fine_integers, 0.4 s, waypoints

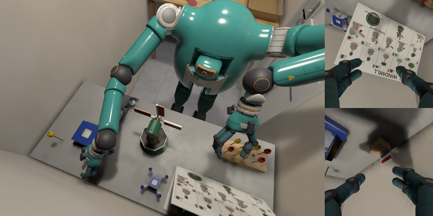R 699 -368 105, 45 -45 -77, 71 71 0, 50, tips 0 -34 146, 12 33 147, -12 33 147. L 495 145 325, 61 13 -78, -33 94 -10, 63, tips 0 41 145, 12 -40 147, -12 -40 147. Base. Camera 673 -42 832, -44 -13 -89, -34 94 3
69852,-36786,10468,9516,22913,-3378,4967,0,-3411,14554,1152,3273,14673,-1151,3258,14685,49479,14458,32460,-4593,24302,231,6340,0,4075,14523,1151,-3968,14666,-1151,-3981,14659,0,0,0

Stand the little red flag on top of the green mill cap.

69891,-36117,9415,8994,23026,-3555,4997,0,-3441,14558,1152,3288,14674,-1152,3285,14685,49486,14545,32479,-4595,24302,228,6421,0,4096,14524,1151,-4016,14664,-1152,-4014,14661,-61,-35,0
